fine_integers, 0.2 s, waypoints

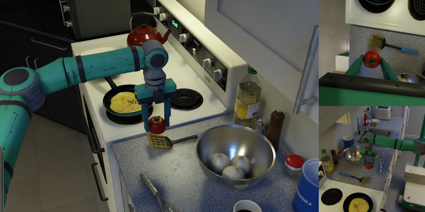R 480 -524 156, 0 0 -100, 0 -100 0, 63. Camera -406 -233 934, 76 -26 -60, -34 -94 -2
48035,-52430,15565,31414,-37,-29,6300

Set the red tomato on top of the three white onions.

44406,-56439,16946,31395,-49,-12,6151
